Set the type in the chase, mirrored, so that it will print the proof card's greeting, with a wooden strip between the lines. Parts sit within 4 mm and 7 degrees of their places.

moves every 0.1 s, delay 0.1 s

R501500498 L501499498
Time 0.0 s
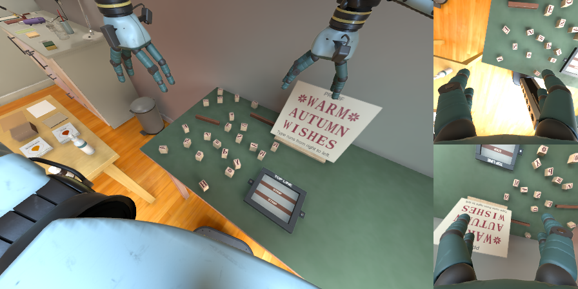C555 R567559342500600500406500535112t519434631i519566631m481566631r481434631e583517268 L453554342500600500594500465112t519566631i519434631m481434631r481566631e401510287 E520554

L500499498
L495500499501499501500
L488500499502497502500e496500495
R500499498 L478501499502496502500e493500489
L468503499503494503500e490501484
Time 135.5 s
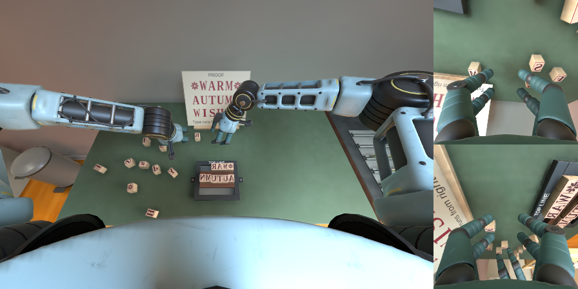C561 R499625331462592497507499400039t519473631i519527631m481528631r481472631e588551299 L458625327497592538400501490039t518528631i519473631m481473631r481528631e396541289 E500560

R439504522 L454499469501553501500e445525406
R450509518 L454500459501553501500e460524398
R462512514 L455499451501553501500
R478510509 L457499444501551500500
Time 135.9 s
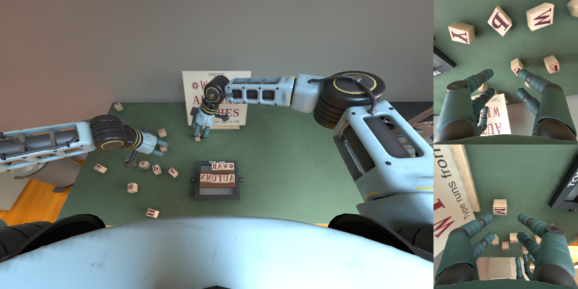C561 R479627339462592497507499400039t519473631i519527631m481528631r481472631e567555305 L443625317520592533414501551039t518528631i519473631m481473631r481528631e376549258 E500560

R490505504 L459500440501549500500
L463502439500545500500
L467505441500540500500
R501500500 L474510450499532500500
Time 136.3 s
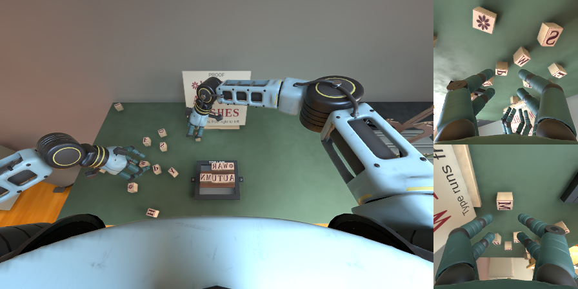C561 R475629341461592498506500400039t519473631i519527631m481528631r481472631e560557305 L430625297535592519454499589039t518528631i519473631m481473631r481528631e375555225 E500560

L480514460499524501500
L488511475499514501500e507501485
L494506487e503500494
Le501502498
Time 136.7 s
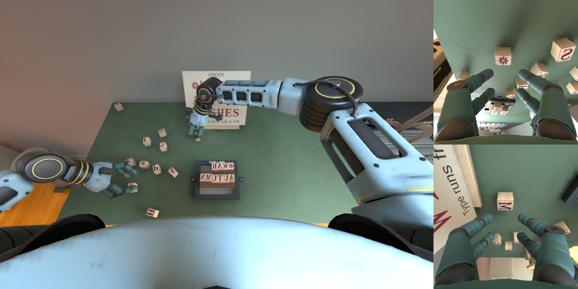C561 R475629341461592498506500400039t519473631i519527631m481528631r481472631e560557305 L423629285538592509478499598039t518528631i519473631m481473631r481528631e379554211 E500560

hold
hold
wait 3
R503499499
hold
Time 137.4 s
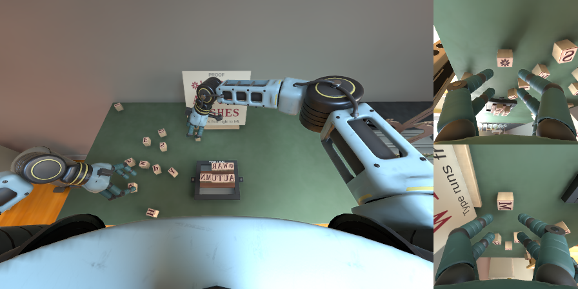C561 R475629341461592498506500400039t519473631i519527631m481528631r481472631e560557305 L423629284538592508479500598039t518528631i519473631m481473631r481528631e379555210 E500560

hold
hold
hold
R502508500
R502516500
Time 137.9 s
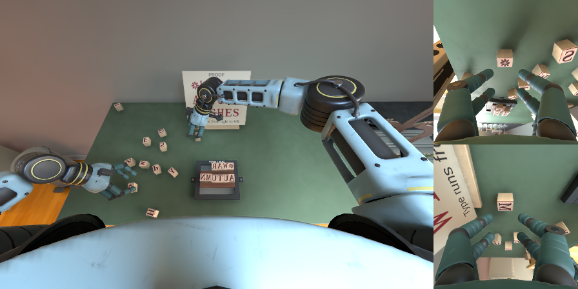C561 R475629341461592498506500400039t519473631i519527631m481528631r481472631e561557305 L423629284538592508479500598039t518528631i519473631m481473631r481528631e379555210 E500560

R502520499
R501517499
R501512499
R501506499t500506499i500496500m500495500r500505500
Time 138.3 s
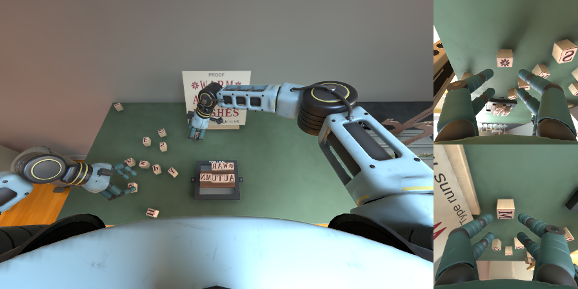C561 R476635341461592498506500400039t519473631i519527631m481528631r481472631e560560305 L423629284538592508479500598039t518528631i519473631m481473631r481528631e379555210 E500560

R501503499
Rt500506500i500496500
Rt500504500i500496500m500495500r500505500
Rt500503500i500496500m500495500r500505500
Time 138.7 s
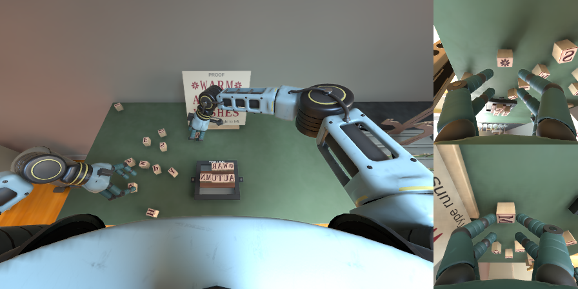C561 R476637341461592498506500400030t519478631i519524631m481524631r481476631e559561305 L423629284538592508479500598039t518528631i519473631m481473631r481528631e379555210 E500560

Rt500501500i500500501m500498500r500502500
Rt500503499i500495499m500496499r500504499
Rt500505499i500492498m500494498r500506498
R501498499t500505498
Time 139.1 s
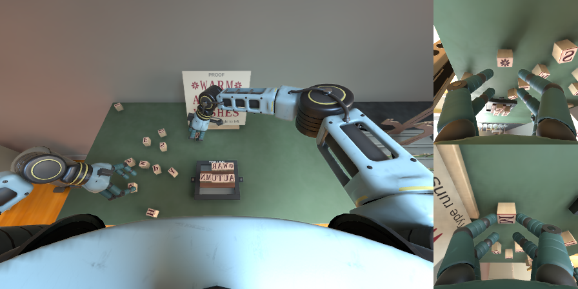C561 R476637341461592498506500400027t519480631i519523631m481519631r481481631e559561305 L423629284538592508479500598039t518528631i519473631m481473631r481528631e379555210 E500560

R501492499t500506498i500491497m500495498r500505498
R501484499
R501474499t500506499
R501467498500499500500i500491498m500499500
